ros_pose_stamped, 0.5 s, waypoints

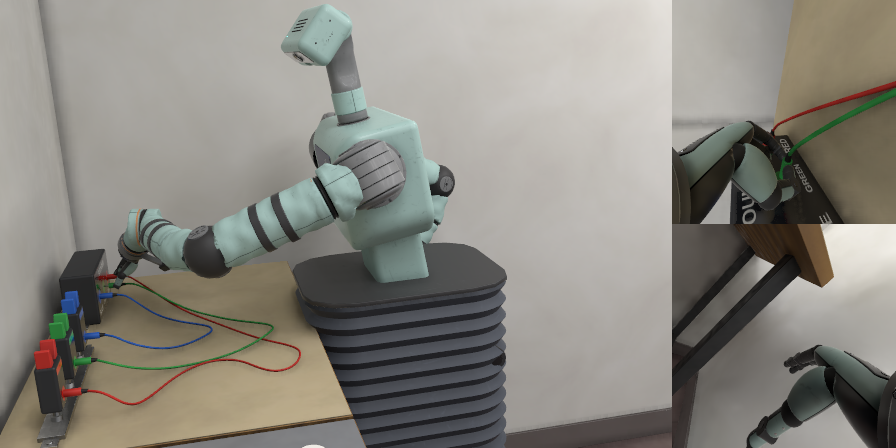R 64 -337 622, 32 -27 -91, 70 -58 41, 81, tips 13 -10 103, 18 89 104, 3 90 105. L 580 -153 846, 57 1 -82, 0 100 0, 2, tips 15 -28 90, 16 -48 92, 5 -38 53. Base. Camera 346 1390 1358, -17 -95 -26, -98 19 -5
right_pose: {position: {x: 0.0641, y: -0.3370, z: 0.6223}, orientation: {x: 0.886, y: 0.413, z: 0.088, w: 0.193}}
right_gripper: {position: 0.0806}
right_thumb: {thumb_x: 0.0126, thumb_y: -0.0104, thumb_z: 0.1033}
right_index: {index_x: 0.0178, index_y: 0.0890, index_z: 0.1043}
right_middle: {middle_x: 0.0034, middle_y: 0.0897, middle_z: 0.1053}
left_pose: {position: {x: 0.5796, y: -0.1530, z: 0.8458}, orientation: {x: -0.001, y: 0.955, z: 0.003, w: 0.298}}
left_gripper: {position: 0.0021}
left_thumb: {thumb_x: 0.0149, thumb_y: -0.0285, thumb_z: 0.0902}
left_index: {index_x: 0.0156, index_y: -0.0484, index_z: 0.0918}
left_middle: {middle_x: 0.0053, middle_y: -0.0379, middle_z: 0.0531}
base: {forward: 0.0000, left: 0.0000, turn_left: 0.000}

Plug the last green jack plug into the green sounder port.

right_pose: {position: {x: 0.0642, y: -0.3368, z: 0.6224}, orientation: {x: 0.885, y: 0.413, z: 0.087, w: 0.194}}
right_thumb: {thumb_x: 0.0126, thumb_y: -0.0103, thumb_z: 0.1033}
right_middle: {middle_x: 0.0034, middle_y: 0.0896, middle_z: 0.1053}
left_pose: {position: {x: 0.5899, y: -0.1506, z: 0.8462}, orientation: {x: -0.002, y: 0.955, z: 0.003, w: 0.298}}
left_gripper: {position: 0.0000}
left_thumb: {thumb_x: 0.0162, thumb_y: -0.0462, thumb_z: 0.0803}
left_index: {index_x: 0.0186, index_y: -0.0315, index_z: 0.0808}
left_middle: {middle_x: 0.0053, middle_y: -0.0372, middle_z: 0.0532}
